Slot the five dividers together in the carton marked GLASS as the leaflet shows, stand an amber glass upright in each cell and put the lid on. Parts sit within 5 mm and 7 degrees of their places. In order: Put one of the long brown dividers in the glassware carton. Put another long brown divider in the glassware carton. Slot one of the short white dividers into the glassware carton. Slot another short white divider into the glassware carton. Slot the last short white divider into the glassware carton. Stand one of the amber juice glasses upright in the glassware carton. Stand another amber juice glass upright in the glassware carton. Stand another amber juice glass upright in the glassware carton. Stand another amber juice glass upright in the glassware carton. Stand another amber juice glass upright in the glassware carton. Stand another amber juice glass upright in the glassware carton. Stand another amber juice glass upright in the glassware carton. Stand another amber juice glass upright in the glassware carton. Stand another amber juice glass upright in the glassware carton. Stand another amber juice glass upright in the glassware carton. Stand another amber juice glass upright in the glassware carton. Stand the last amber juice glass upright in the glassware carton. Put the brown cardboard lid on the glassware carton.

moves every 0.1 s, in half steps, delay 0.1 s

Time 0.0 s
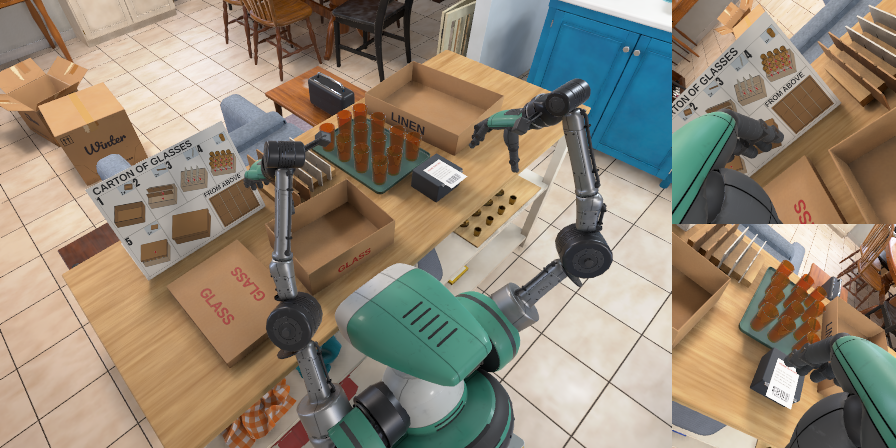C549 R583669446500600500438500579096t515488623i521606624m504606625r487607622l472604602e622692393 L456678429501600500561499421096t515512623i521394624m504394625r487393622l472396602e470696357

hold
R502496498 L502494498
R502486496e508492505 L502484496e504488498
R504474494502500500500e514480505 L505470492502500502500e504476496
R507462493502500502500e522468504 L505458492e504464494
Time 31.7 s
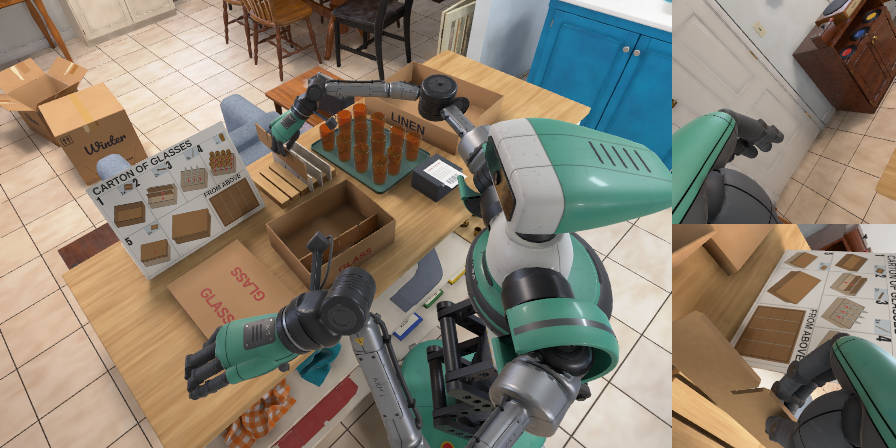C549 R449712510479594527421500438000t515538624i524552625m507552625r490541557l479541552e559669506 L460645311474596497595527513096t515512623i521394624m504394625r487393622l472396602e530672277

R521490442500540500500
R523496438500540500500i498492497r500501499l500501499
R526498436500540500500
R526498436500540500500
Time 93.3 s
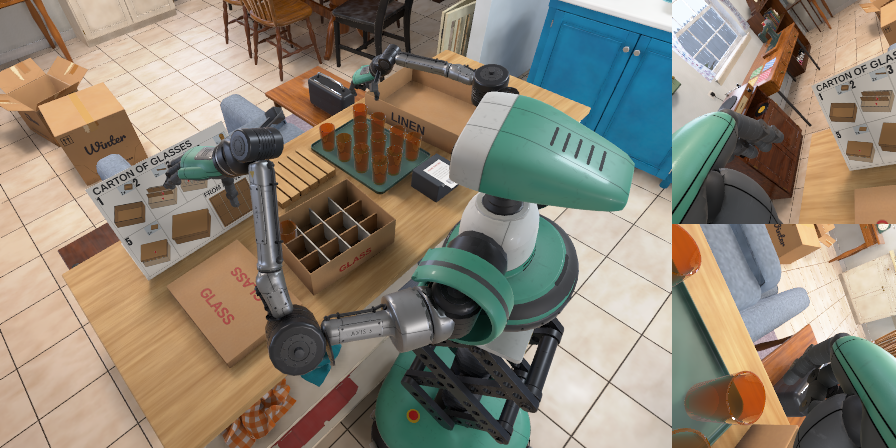C549 R514719593514594531409500542045t514505624i515588625m506544574r490540566l479539560e597671520 L430645400475596510589527464096t515512623i521394624m504394625r487393622l472396602e474671335

hold
R489520507
R477540512
R473556512
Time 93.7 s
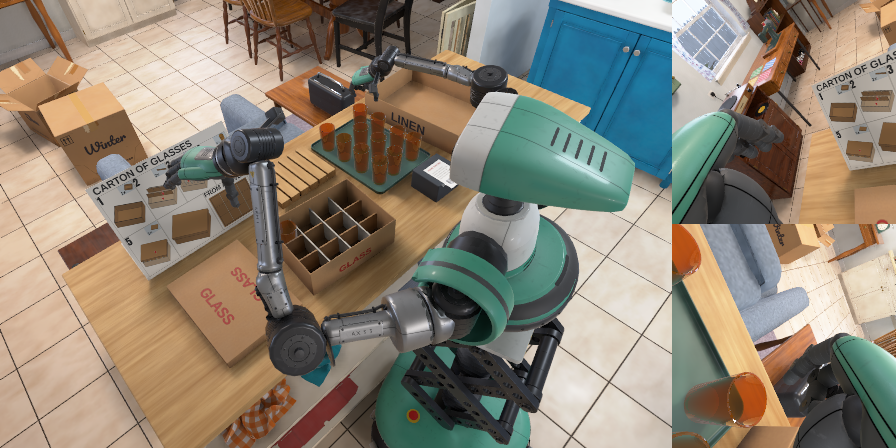C549 R512722594514594531409500542045t514505624i515588625m506544574r490540566l479539560e596672520 L431645400475596510589527464096t515512623i521394624m504394625r487393622l472396602e474671335

R477556510t500503500i500496500
R487550507t500505500i500494500
R496538502i500494500
R500520500t500504500i500495500
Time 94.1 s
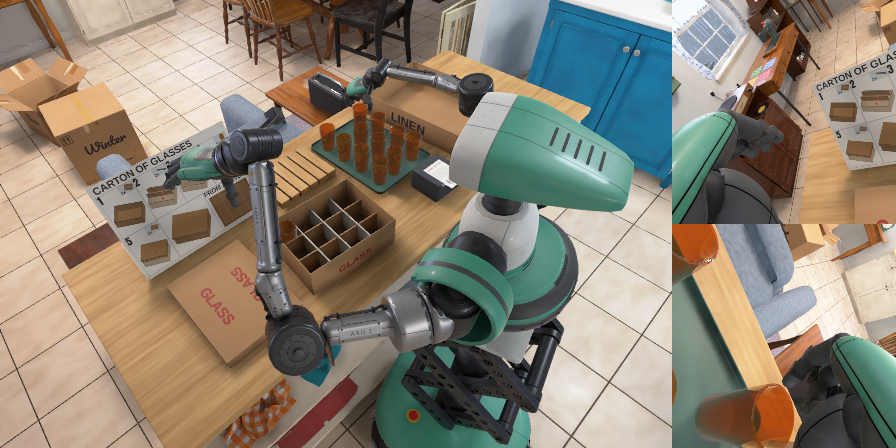C549 R508733596514594531409500542039t514509624i515583625m506544574r490540566l479539560e588677519 L430645400475596510589527464096t515512623i521394624m504394625r487393622l472396602e474671335

Rt500504500i500495500
Rt500504500i500495500
Rt501499500i501500500
Rt501505500i501495500m500500499r500500499l500500499
Rt501511499i501490499m500500497r500500497l501500497
Rt501515499i501486498
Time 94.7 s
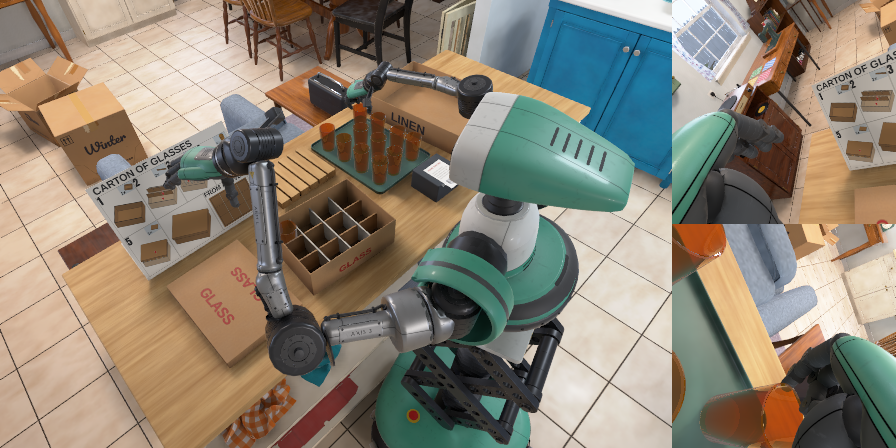C549 R508734596514594531409500542035t515511624i515579625m506544574r490540566l479539560e588678519 L430645400475596510589527464096t515512623i521394624m504394625r487393622l472396602e474671335

R502490500m500500497r500500497l501501497
R502476500t500515498i501484498m500500497r500500497l501500497
R500450500m500500497l500500498
R500426498m500500497r500500497l500500498
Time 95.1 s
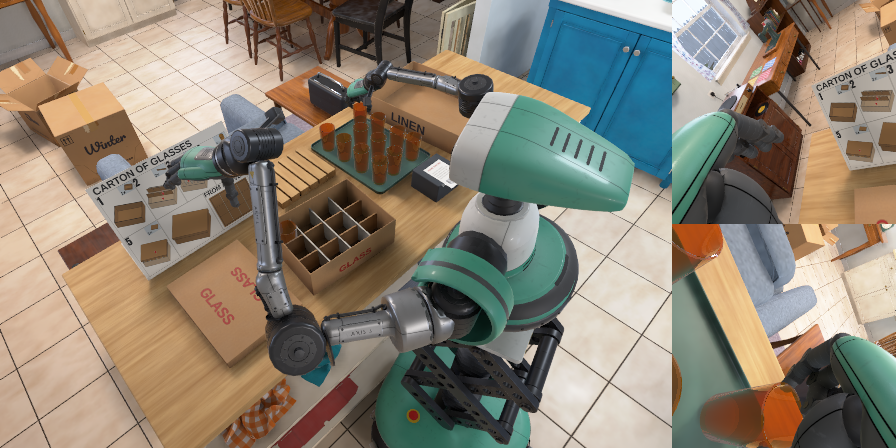C549 R508733596514594531409500542033t515513624i515578625m506544570r490540562l479539556e588677519 L430645400475596510589527464096t515512623i521394624m504394625r487393622l472396602e474671335

R499404494m500500497l500500498e502460498
R495392488m500500497r500500497l500501498e500456496
R487402465500498500500e510456497
R478434432500496500500t500515498m500500497r499501498l500501499
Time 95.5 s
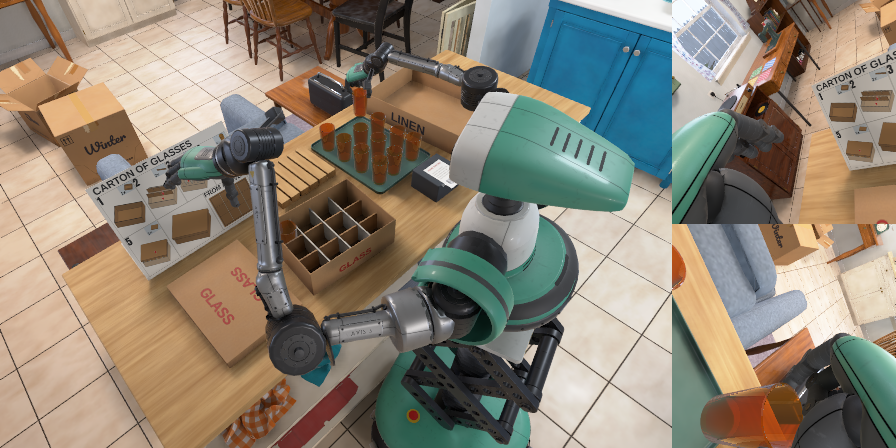C549 R508715595514594531409500542032t515513624i515578625m506544566r491540559l479539553e589670519 L430645400475596510589527464096t515512623i521394624m504394625r487393622l472396602e474671335

R470464405500494498500
R465486393500492498500
R463496388498492500500m500501499r500501499l500501499
R463500388498492500500e510490499
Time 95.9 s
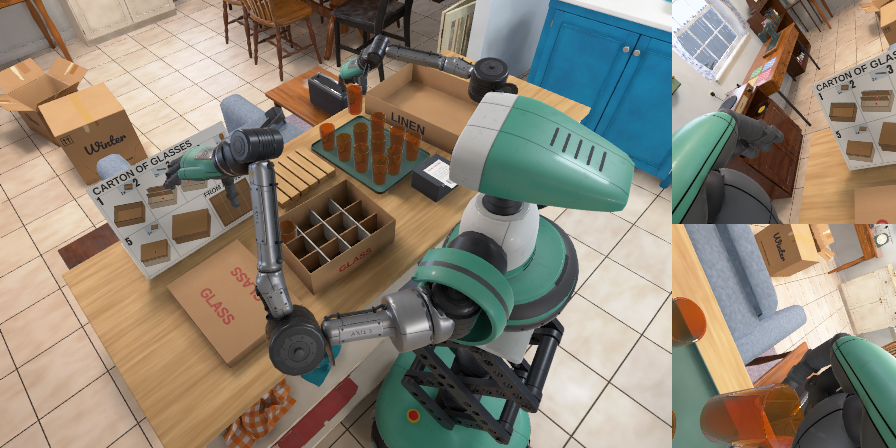C549 R503706578513594532408500538032t515513624i515578625m506544563r490541557l479540552e595665519 L430645400475596510589527464096t515512623i521394624m504394625r487393622l472396602e474671335

R463498388498494500500e504484496
R463500388498494500500r500501499e494484496
R464498386498492500500
R464502386500492500500
